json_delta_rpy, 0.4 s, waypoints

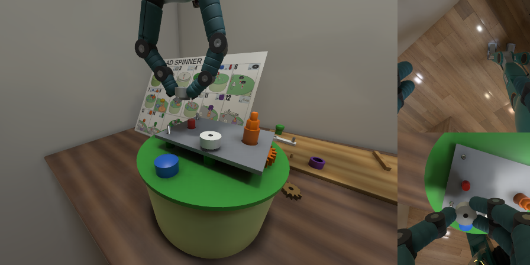R 379 -47 203, -1 0 -100, -48 -88 1, 14, tips 0 -16 145, 12 14 146, -12 16 146. L 233 419 302, 1 1 -100, -1 -100 -1, 112, tips 0 65 146, 12 -64 147, -12 -64 147. Base. Head -14 24. Camera 198 -22 216, 89 -22 -41, -24 -97 0

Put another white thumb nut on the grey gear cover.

{"right": {"position": {"x": 2.5, "y": 24.1, "z": -27.9}, "rotation": {"roll": 0.5, "pitch": -0.3, "yaw": 6.1}, "grip": 0.00, "thumb": {"thumb_x": 0.0, "thumb_y": 8.1, "thumb_z": -3.0}, "index": {"index_x": 0.0, "index_y": -7.2, "index_z": -2.6}, "middle": {"middle_x": 0.0, "middle_y": -7.1, "middle_z": -2.5}}, "left": {"position": {"x": -0.1, "y": -0.1, "z": 0.0}, "rotation": {"roll": -0.1, "pitch": 0.0, "yaw": 0.0}, "thumb": {"thumb_x": 0.0, "thumb_y": 0.9, "thumb_z": 0.2}, "index": {"index_x": 0.0, "index_y": -0.4, "index_z": 0.2}, "middle": {"middle_x": 0.0, "middle_y": -0.4, "middle_z": 0.1}}, "base": {"forward": -0.1, "left": 0.0, "turn_left": 0.0}}
